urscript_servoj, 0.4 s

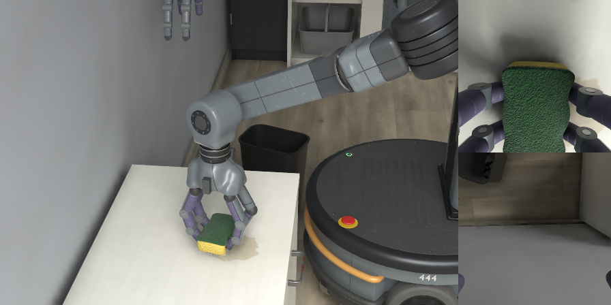R joints 84 35 -74 105 88 -103 -20, 614 -56 684, 0 0 -100, 0 100 0, 151, tips 22 -87 176, 22 87 176, -22 87 176, -22 -87 176. L joints 14 98 -43 123 80 -61 19, 452 478 435, 0 0 -100, -97 22 0, 46, tips 22 36 176, 22 -30 177, -22 -30 176, -22 32 177. Torso joints 268. Camera 229 1717 1341, 14 -86 -50, -99 -14 -2
servoj([1.4632, 0.6046, -1.2962, 1.8351, 1.5394, -1.7992, -0.3549]) # right
rq_move(0) # right
set_thumb([0.022, -0.087, 0.176]) # right
set_index([0.022, 0.087, 0.176]) # right
set_middle([-0.022, 0.087, 0.176]) # right
set_ring([-0.022, -0.087, 0.176]) # right
servoj([0.2409, 1.7079, -0.7569, 2.1440, 1.3982, -1.0721, 0.3248]) # left
rq_move(177) # left
set_thumb([0.022, 0.036, 0.176]) # left
set_index([0.022, -0.030, 0.177]) # left
set_middle([-0.022, -0.030, 0.176]) # left
set_ring([-0.022, 0.032, 0.177]) # left
set_torso([0.268])

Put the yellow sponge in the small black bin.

servoj([1.4633, 0.6037, -1.2963, 1.8337, 1.5398, -1.7995, -0.3553]) # right
servoj([0.2445, 1.6610, -0.7371, 2.1203, 1.3768, -1.1086, 0.3285]) # left
rq_move(202) # left
set_thumb([0.022, 0.032, 0.176]) # left
set_index([0.022, -0.024, 0.175]) # left
set_middle([-0.022, -0.025, 0.175]) # left
set_ring([-0.022, 0.025, 0.175]) # left
